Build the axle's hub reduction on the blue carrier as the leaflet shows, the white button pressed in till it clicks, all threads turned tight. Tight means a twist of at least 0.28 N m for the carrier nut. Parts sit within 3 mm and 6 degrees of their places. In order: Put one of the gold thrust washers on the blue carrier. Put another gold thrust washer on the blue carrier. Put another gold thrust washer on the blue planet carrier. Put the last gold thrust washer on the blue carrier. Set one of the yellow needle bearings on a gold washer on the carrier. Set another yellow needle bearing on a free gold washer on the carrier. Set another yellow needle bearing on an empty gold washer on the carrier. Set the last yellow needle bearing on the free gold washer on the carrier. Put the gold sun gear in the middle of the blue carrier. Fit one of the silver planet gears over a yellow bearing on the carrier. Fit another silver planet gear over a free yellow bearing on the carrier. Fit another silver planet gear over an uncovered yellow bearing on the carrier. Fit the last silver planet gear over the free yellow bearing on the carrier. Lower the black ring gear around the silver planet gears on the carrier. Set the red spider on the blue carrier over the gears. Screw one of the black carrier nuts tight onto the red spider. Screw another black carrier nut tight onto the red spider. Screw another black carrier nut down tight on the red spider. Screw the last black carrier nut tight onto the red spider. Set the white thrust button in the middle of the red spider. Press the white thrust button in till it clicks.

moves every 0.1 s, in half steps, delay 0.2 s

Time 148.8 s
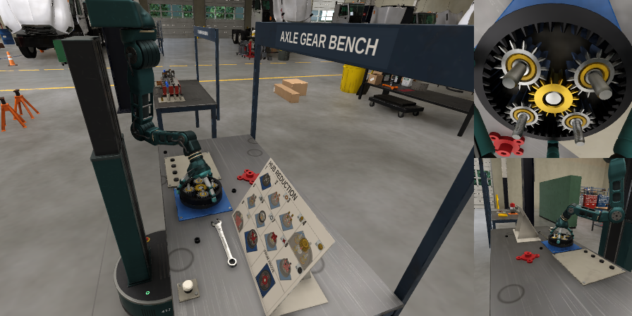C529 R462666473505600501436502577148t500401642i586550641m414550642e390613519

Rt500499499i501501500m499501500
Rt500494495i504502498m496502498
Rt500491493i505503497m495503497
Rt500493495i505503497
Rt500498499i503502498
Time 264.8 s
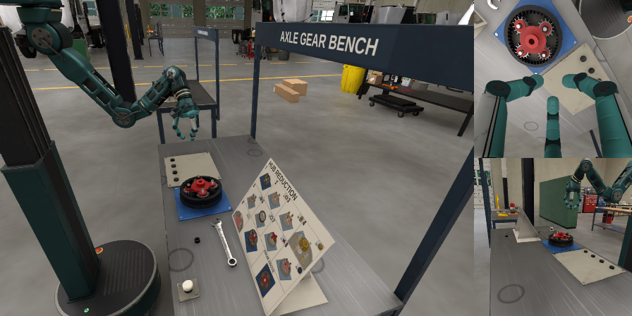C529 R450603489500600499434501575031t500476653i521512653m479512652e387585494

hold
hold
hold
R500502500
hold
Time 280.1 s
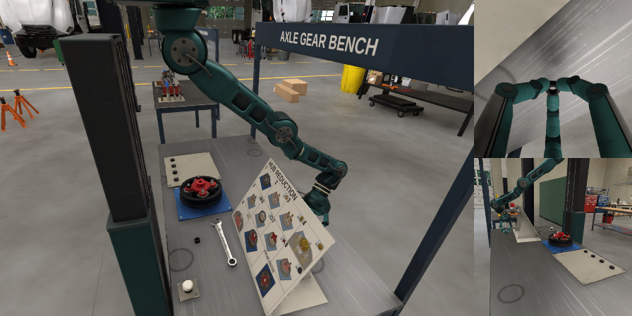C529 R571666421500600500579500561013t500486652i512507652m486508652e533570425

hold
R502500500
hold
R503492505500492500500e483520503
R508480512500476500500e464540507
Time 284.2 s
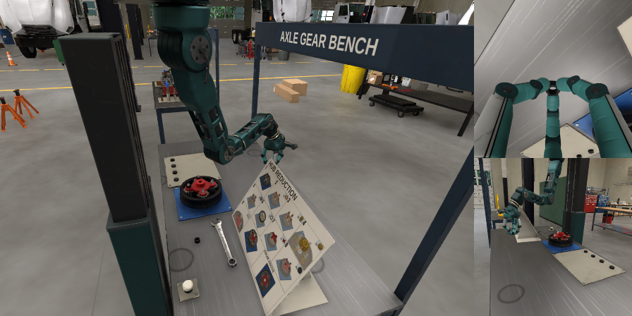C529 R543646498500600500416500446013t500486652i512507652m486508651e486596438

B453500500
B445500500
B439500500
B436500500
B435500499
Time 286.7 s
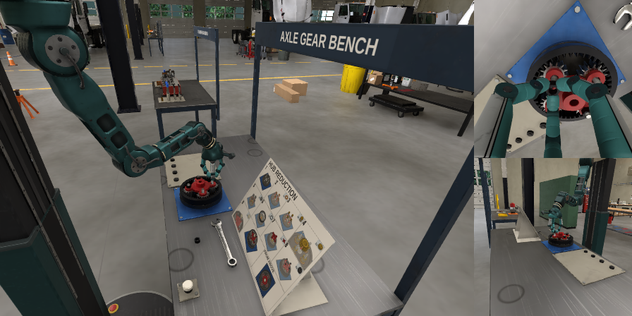C529 R475650477500600500422500437013t500486652i512507652m486508651e418596417

hold
R500502500
R498504500
R498508498
R500510498
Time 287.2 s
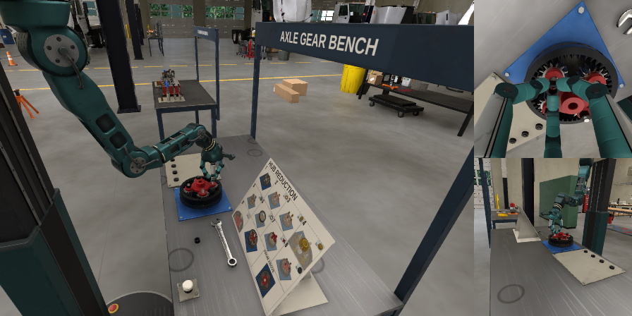C529 R475651477500600500423500436013t500486652i512507652m486508651e418596416

R500514500
R500514502
R500508500
hold
hold
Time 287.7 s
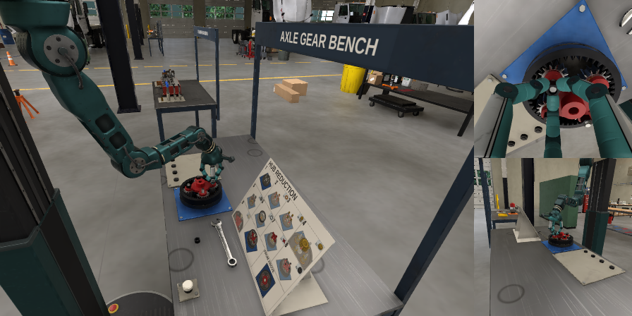C529 R474654477500600500423500436013t500486652i512507652m486508652e418596416

R500502500500540500500
R500502500500582500500
R498502500500604500500
R498502500500612500500
R498502500500616500500
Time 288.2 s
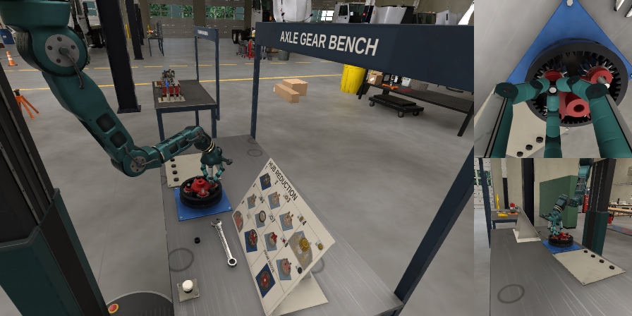C529 R474654477500600500405500470013t500486652i512507652m486508652e418595420

R498502500502616498500
R498502502502614498500
R498502502504614501500
R500502502504616501500
R500502502504616503500
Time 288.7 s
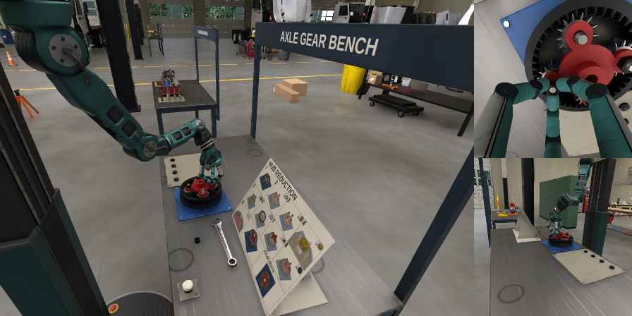C529 R474654477502600502427500569013t500486652i512507652m486508652e426586435

R499502504502614502500
R499502504502614502500
R500500502504614503500
R502500502504616503500
R502502502503616505500
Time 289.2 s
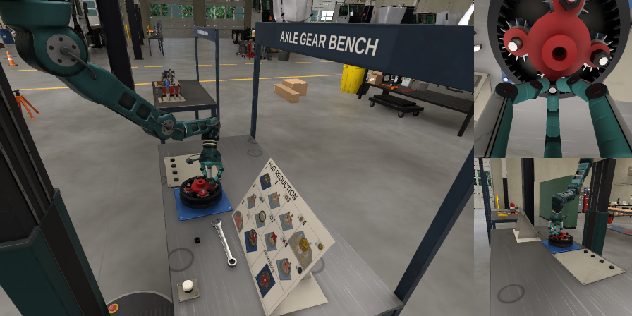C529 R474654477503600502526497597013t500486652i512507652m486508652e439573445

R502500502504616503500
R502500502504614503500
R502502502504614503500
R502502502504616501500
R502500502504614501500
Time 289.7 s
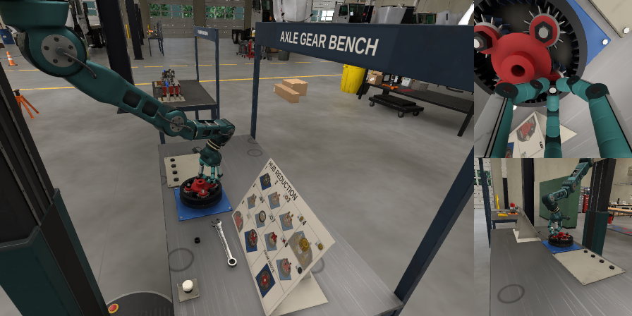C529 R474654478502600502597498523013t500486652i512507652m486508652e444575437

R504500503504614503500
R504502501502614502500
R502502500502616502500
R502500500500616502500
R502502500500616502500
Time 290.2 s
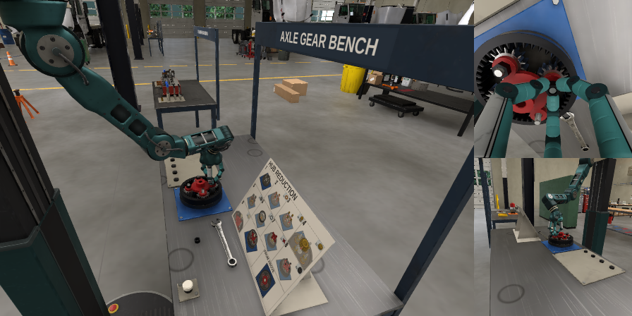C529 R474654478501600501575499434013t500486652i512507652m486508652e436587425

R502502500500616502500
R500500498500610500500
R500502498500604498500
R500500500500582498500t500511494i485492491m514492492
R498498502500542500500t500501500i498499500m502499500
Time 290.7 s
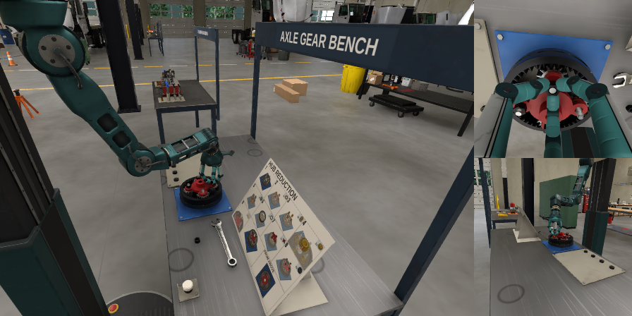C529 R475654477499600500478500402013t500486652i512507652m486508652e422595416

R498496502500502500500t500499500i501500500m499500500
R498494502500468500500t500499500i501500500m499501500
R498494502500440500500t500498499i501500499m499501499
R500494500500414500500t500498499i501501499m498501499
R500498500500396500500t500497500i502501499m497502500
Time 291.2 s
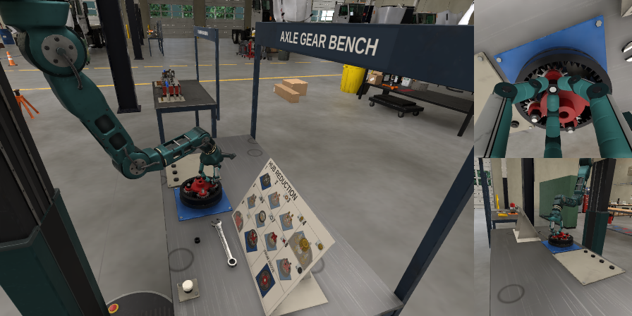C529 R474653477500600500458500409018t500483652i515508653m484509652e420596415

R500500500500386500500t500497500
R502500500500382500500t500499500i501501499m499500500
R502500500500380498500t500499500i501501500
R502500500502380498500i502501500
R500500500500380500500m499500501
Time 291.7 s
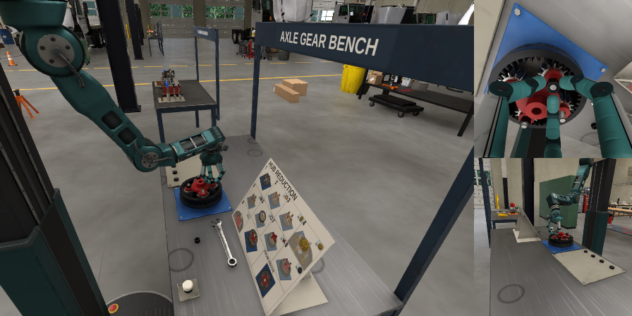C529 R474653477501600500544499410024t500480652i517510652m482510652e430591420

R500498500498380500500t500499501i501501501
R500498502498382500500
R500498502498382500500t500499500
R500500502498380498500
R498500502498380498500
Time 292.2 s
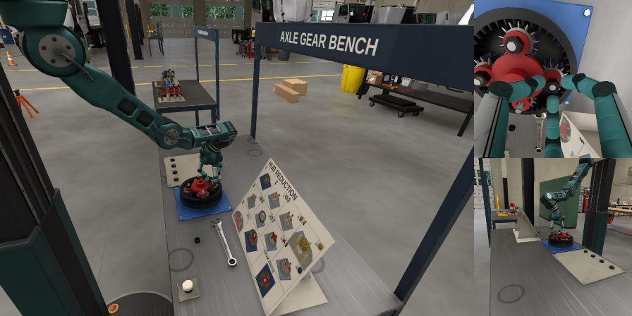C529 R474653478501600501599498511027t500479653i519511653m481511653e445574438

R498500500498380500500
R500498500498380500500
R500500500498380498500
R498500500498382498500
R498500500498380498500
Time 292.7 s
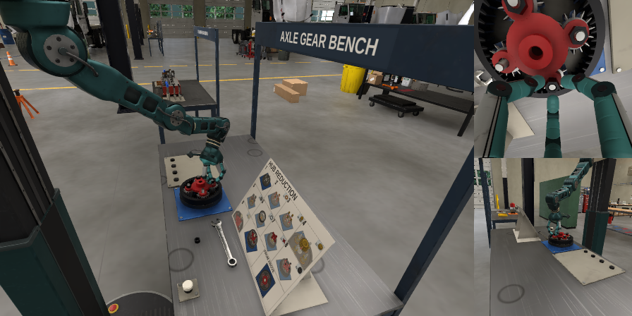C529 R475653478501600502534498594027t500478652i519511653m481511653e439572445

R498500500498380498500
R498502498498380498500
R498502498498380498500
R498500498498382500500
R498500498498382500500
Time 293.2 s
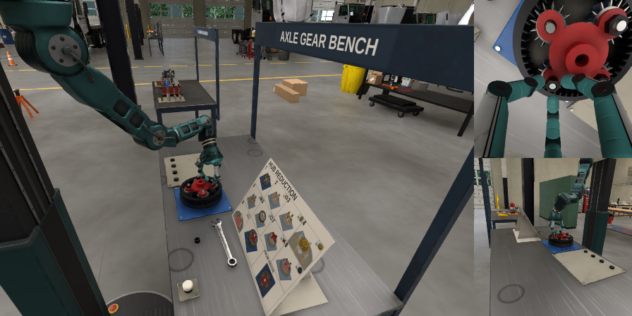C529 R474653478500600502430499572027t500478652i519511653m481511653e424588433

R500500498498380500500
R500502498500382500500
R500504500502390500500
R500508498502400500500t500501500i498499500m502499500
R502506498500434498500t500504500i496497500m505497500
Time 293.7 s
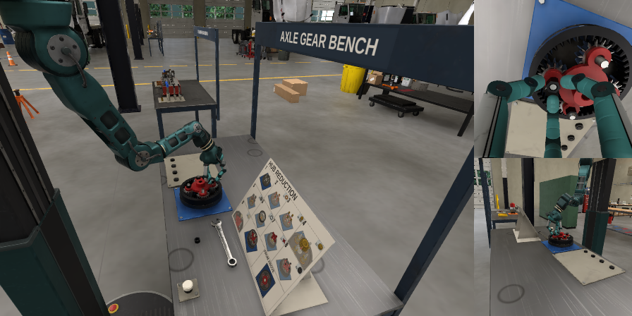C529 R474653478499600499402499480027t500478652i518511653m481511653e418595421

R502502500500474498500
R500500500t500504500i495497500m505497500
Rt500504500i499500499m501499499
Rt500504500i500500499
Rt500501500i498499499m502499499
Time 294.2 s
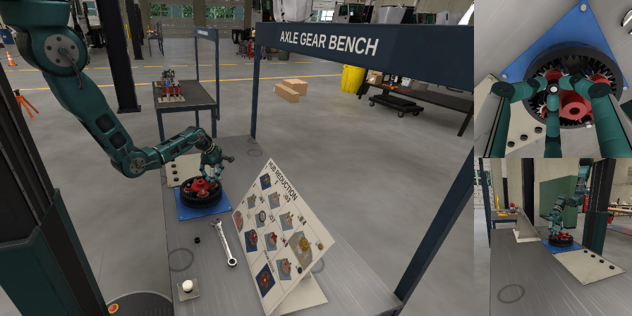C529 R474654478500600500423500436019t500483652i515509653m485509653e417596416

Rt500506497i488493495m511494495
Rt500512493i480489489m520489489
Rt500514493i479488488m521488488
Rt500514493
Rm520489488
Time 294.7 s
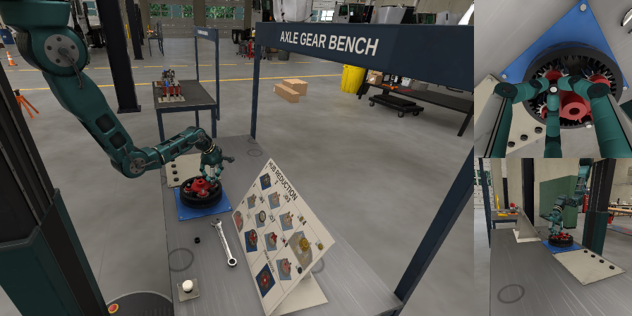C529 R474654478500600500423500436015t500485652i514508652m486508652e417596416

Ri480489488
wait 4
R500498500
hold
hold
R500498500500540500500
R500498500500582500500
R500498500500604500500t500514492
R498498500500612500500t500516491i477487485m523487485
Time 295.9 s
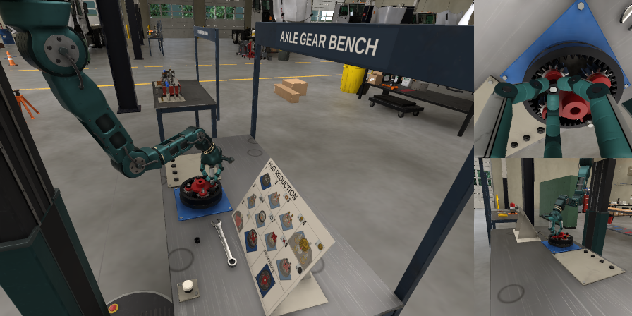C529 R474654478500600500412500453014t500485652i513508652m487508652e418595419

R500498502500614498500t500518489i475486483m525486483
R500498502502614498500t500519489i474485482m526485482
R500498502504616499500
R500498502504616499500
R500500502504616501500
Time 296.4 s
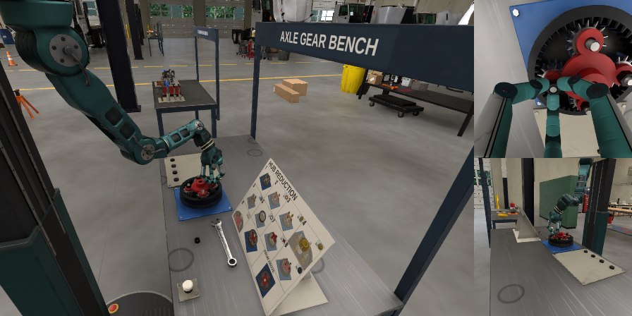C529 R474654477501600501414500552014t500486651i513508652m487507652e424588432

R500500502502616502500
R499498504502616502500
R502498502504616503500
R502498502504614503500
R502498502504616503500
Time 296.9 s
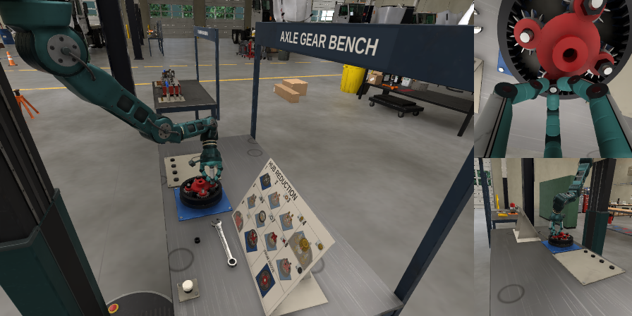C529 R474654477503600502494498600013t500486651i513508652m487507652e434577443

R502498502505618503500
R502498502505618503500
R502498502505616503500
R502498502505616503500
R502498502507616504500
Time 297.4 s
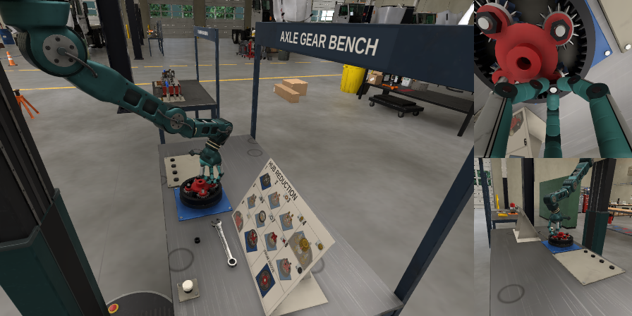C529 R474654477503600501590497544013t500486651i513508652m487507652e445573440

R502498502508616502500
R502498502506616501500
R502498500504618503500
R502498500503618505500
R502498500502618502500
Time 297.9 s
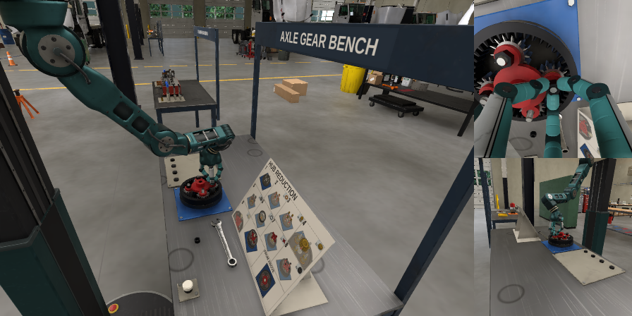C529 R474654477502600500582498443013t500486651i513508652m487507652e435587425

R502498500502616500500
R500498500502616500500
R500498500502612498500
R500498500502606498500
R500498500503584496500t500511494i485492491m515492491
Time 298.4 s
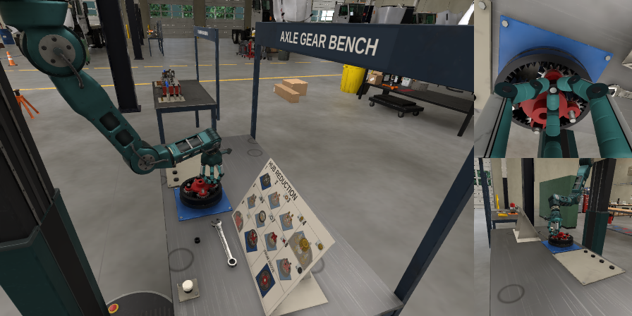C529 R474654477499600499488499401013t500485651i513508652m487507652e422595416

R500496500503544496500t500501499i499499499m502499499
R500494500500502498500t500499500i501500500m499500500
R500490500500468498500t500499500i501501500m499501500
R502490500500440498500t500499500i501501500m499501500
R502494500500414500500t500498500i502501500m498501500
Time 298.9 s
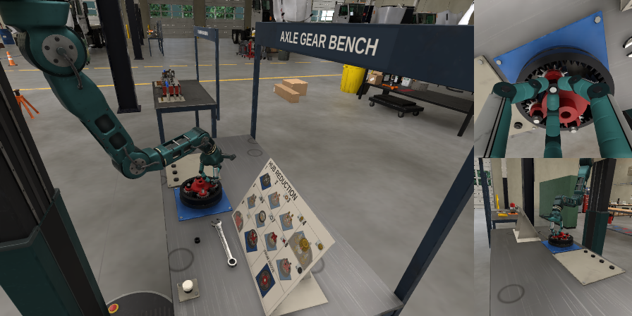C529 R474654478500600499449499414017t500483652i515509653m486508653e419596415

R500498500500396500500t500497500i503502500m497502500
R500500500502386500500m496502500
R502500500502382500500t500498501i502501500
R504500501500380498500t500498501
R502500500500380498500
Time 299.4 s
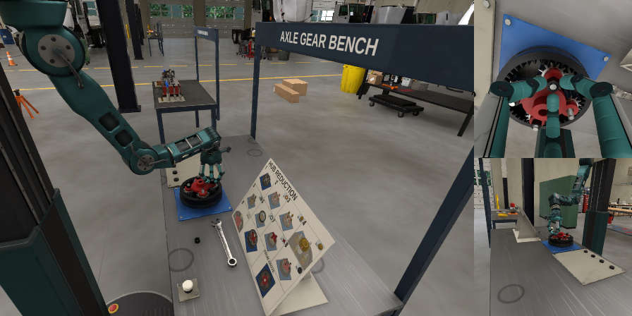C529 R474653477501600500534500406024t500480652i518510653m482510653e430591420

R500498502500380500500t500499500
R500498502498380500500
R500498502498382498500
R500500500498382500500
R500500500498380500500
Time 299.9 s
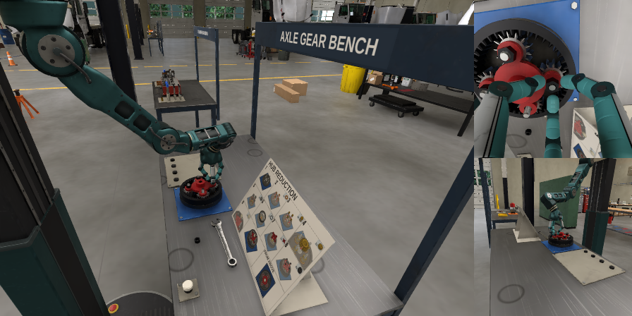C529 R474653478502600501599498489027t500479653i518511653m481511653e443578434

R498498502498380500500
R498498502498380500500
R498500500498380498500
R498500500498382498500
R498500500498382498500
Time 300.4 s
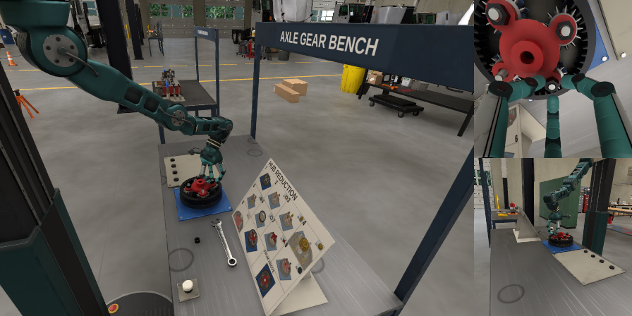C529 R475652478501600502554498584027t500479653i518511653m481511653e442570446

R500500500498380498500
R498502498498380498500
R498500498498380498500
R498500498498380500500
R498500498498382500500
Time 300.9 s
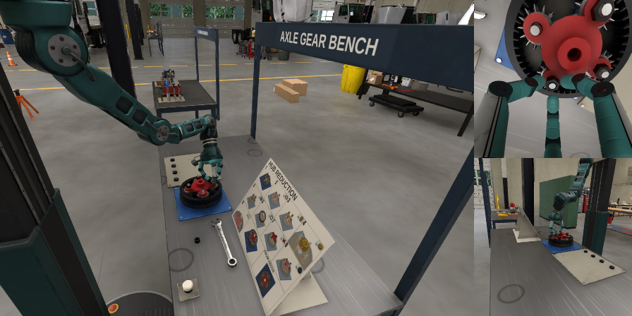C529 R474652478501600502448499585027t500479653i518511653m481511653e427585436

R500502498498382500500
R500502498498380500500
R500502498500382500500
R500504500500388500500
R500506500502398498500t500502500i498499500m503499500
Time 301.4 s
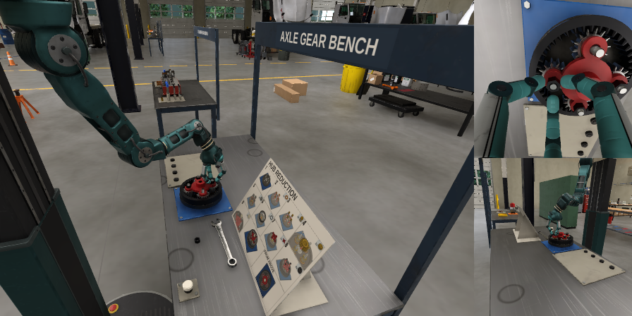C529 R474653478499600499400499491027t500479653i518511653m481511653e418595421

R502506500502434498500t500505500i495497500m505497500
R502506498t500505500
R500504498500496500500t500505500i498499500m505497500
Rt500505500i500500499m501499499
Rt500504498i493496497m506496497
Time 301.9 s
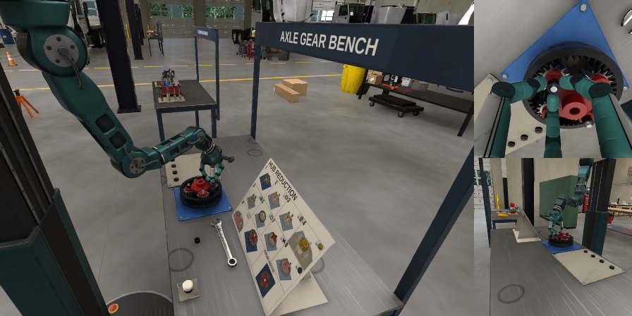C529 R474654478500600500423500436020t500482653i516509653m484509653e418596416

Rt500511493i482490490m516491490
R500502500500504502500t500515491i478487487m521488487
R498500500500538502500
R498500500500576500500
R498500500500600500500m520489488
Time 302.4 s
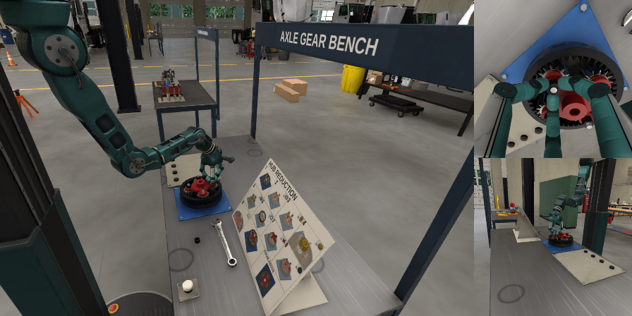C529 R474654478499600500420500439015t500485651i514508652m486508652e418596417

R498500500500610500500t500517491i478487486m522487486
R500500502500614498500t500519490i475486484m524486484
R500500502500616498500t500520489i474485483m525485483
R500500502502618498500
R500500502504616499500
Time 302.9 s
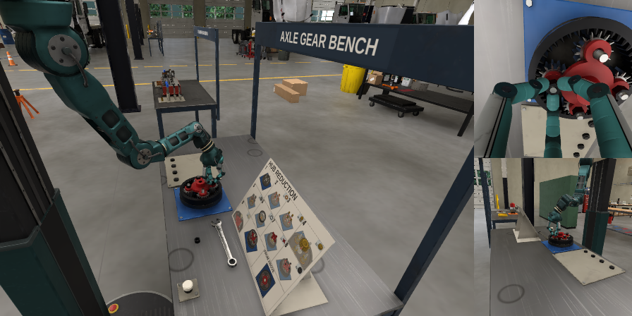C529 R474654477500600501405500530014t500485651i514508652m487508652e422591429

R499502504504616501500m526485481
R499502504502618500500
R501500504502618500500
R501500504504616503500
R501500504503616505500
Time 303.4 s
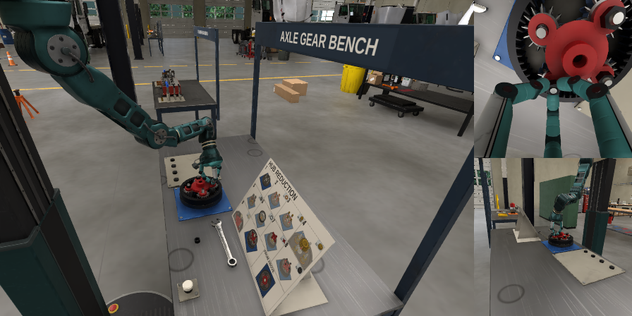C529 R474654477503600503481498598014t500486651i513507652m486508652e434578442

R501500504503616505500
R502500502504616503500
R504500503504616503500
R504500503505616503500
R504500503505616503500
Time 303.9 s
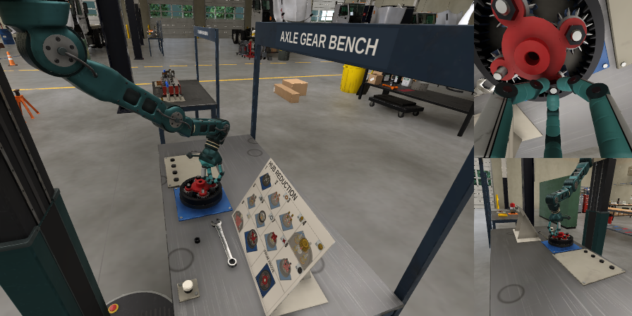C529 R474654477503600502577496563014t500486651i513508652m486508652e445571442

R504500503505616503500
R504500501505616503500
R504500501505618503500
R502500500503618505500
R502500500501616504500
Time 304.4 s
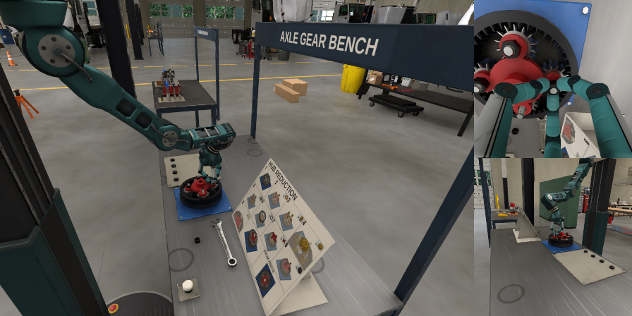C529 R474654478503600501593498463014t500486651i513508652m486508652e438585427

R502500500502616502500
R502500498500616502500
R500500498500616500500
R500500498500612498500
R498500500502608498500
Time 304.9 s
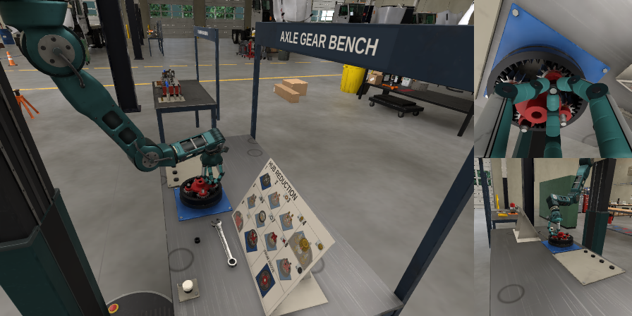C529 R474654478500600499522499402014t500486651i513507652m486508652e428593419

R498502502503588496500t500513494i485492491m516491491
R500500502503548496500t500502499i498499499m503498499
R500498502t500499500i501501500m499500500
Rt500499500i501501500m499501500
Rt500499499i501501499m499501499
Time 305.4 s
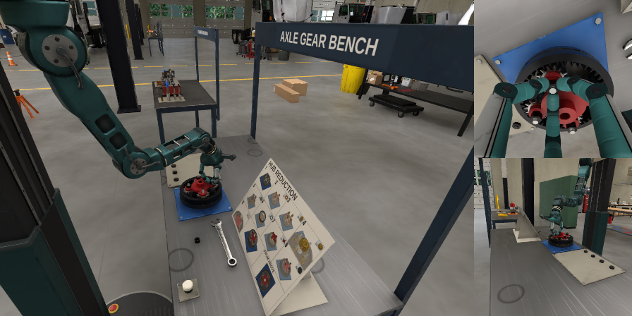C529 R474654477499600500444499417015t500484652i513508652m486508652e419596415

Rt500498499i501501499m498501499
Rt500496499i503502499m497502499
Rt500498500
Ri502501500
Rt500499501i502501501m499500501
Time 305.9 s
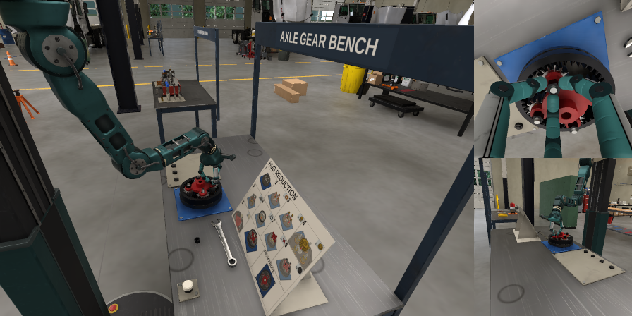C529 R474654478500600500444500417023t500480651i517510652m483510651e419596415

R500498500500492500500
R500492500500470500500
R500488498498442500500
R500492498500414500500
R500498500500394500500
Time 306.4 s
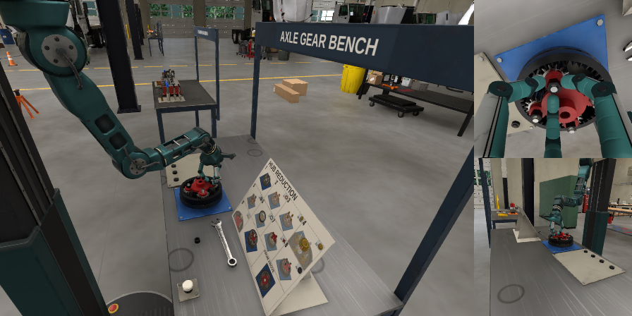C529 R474653478500600500457500410026t500479652i519511653m482510652e420596415

R502502500500384500500
R502500500502380498500
R502498500502380498500t500499500
R502498502500380498500
R502498502500380500500
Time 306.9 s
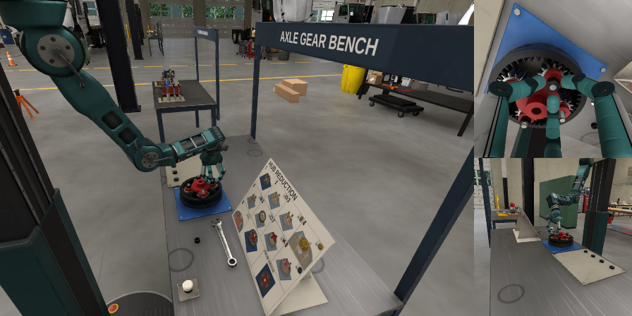C529 R474653477501600501554500416026t500479652i519511653m482510652e433589422

R500500500498380500500
R500500500498380500500
R500500502498380500500
R500498502498382500500
R498498500498380498500
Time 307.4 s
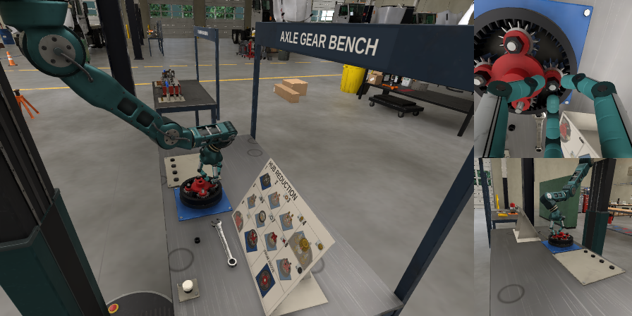C529 R475653478501600501599498511027t500478652i519511653m482510652e445574438

R498500500498380498500
R498500500498380498500
R498500500498380500500
R498502500498380498500
R500500500498382498500
